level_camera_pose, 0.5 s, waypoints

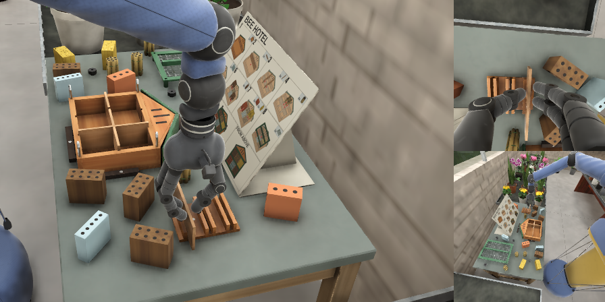R -28 669 713, -6 100 -2, -95 -7 -30, 12, tips 0 -18 176, 15 16 178, -15 17 178. Base. Camera 754, 4 60 80, 100 -7 0
R493667428494600498405493470012t500500500i500500500m500500500 B500500500

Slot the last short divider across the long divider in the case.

R493670428494600498405494470000t500505501i500493500m500490501
